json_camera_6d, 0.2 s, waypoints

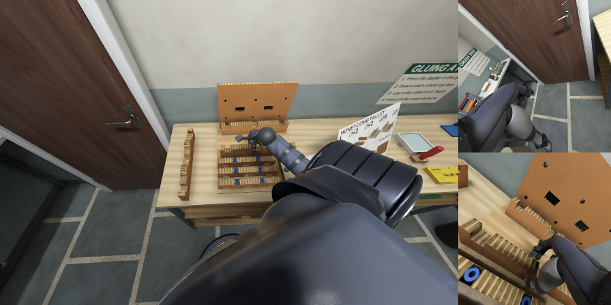R 119 -33 794, 0 57 82, -6 -82 57, 40, tips 15 20 124, 24 74 125, 7 75 125, -10 40 66, -22 40 59. L -534 320 347, 0 57 82, 61 65 -45, 96, tips 15 12 123, 21 -106 124, 4 -106 125, -13 -107 122, -28 -104 102. Base. Head -38 55. Camera 724, 0 -57 -82
{"right": {"position": [0.119, -0.033, 0.794], "rotation": [-0.998, 0.047, -0.035, -0.058, -0.819, 0.571], "gripper": 0.040, "thumb": [0.015, 0.020, 0.124], "index": [0.024, 0.074, 0.125], "middle": [0.007, 0.075, 0.125], "ring": [-0.010, 0.040, 0.066], "little": [-0.022, 0.040, 0.059]}, "left": {"position": [-0.534, 0.320, 0.347], "rotation": [0.793, -0.501, 0.346, 0.609, 0.652, -0.451], "gripper": 0.096, "thumb": [0.015, 0.012, 0.123], "index": [0.021, -0.106, 0.124], "middle": [0.004, -0.106, 0.125], "ring": [-0.013, -0.107, 0.122], "little": [-0.028, -0.104, 0.102]}, "base": [0.000, 0.000, 0.000], "head": [-0.655, 0.966]}

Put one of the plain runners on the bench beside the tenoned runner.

{"right": {"position": [0.119, -0.029, 0.800], "rotation": [-0.998, 0.046, -0.035, -0.058, -0.820, 0.570], "gripper": 0.039, "thumb": [0.015, 0.020, 0.124], "index": [0.024, 0.074, 0.125], "middle": [0.007, 0.075, 0.125], "ring": [-0.010, 0.040, 0.066], "little": [-0.021, 0.040, 0.058]}, "left": {"position": [-0.534, 0.320, 0.347], "rotation": [0.793, -0.501, 0.346, 0.609, 0.652, -0.451], "gripper": 0.096, "thumb": [0.015, 0.012, 0.123], "index": [0.021, -0.106, 0.124], "middle": [0.004, -0.106, 0.125], "ring": [-0.013, -0.107, 0.122], "little": [-0.028, -0.104, 0.102]}, "base": [0.000, 0.000, 0.000], "head": [-0.655, 0.966]}
